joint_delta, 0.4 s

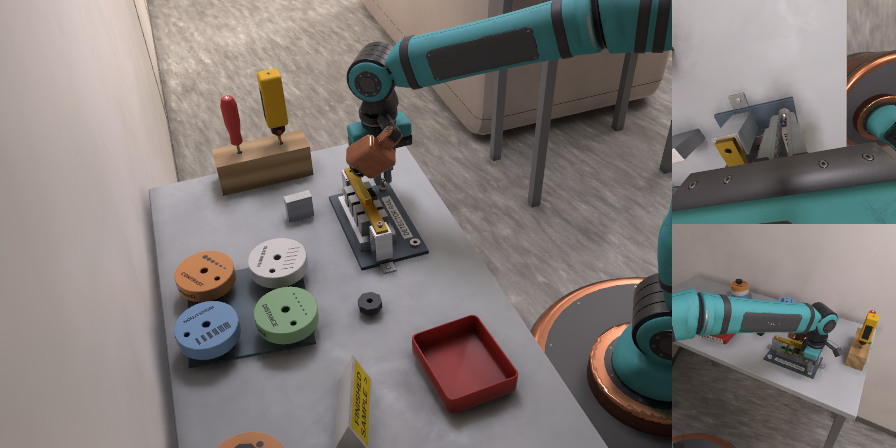R joints 55 -1 110 0 72 -125, 386 -462 880, -1 1 -100, -94 34 1, 9. Camera 1033 424 1672, -40 -66 -63, -81 57 -9

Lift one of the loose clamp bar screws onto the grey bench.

R500502505500494500514
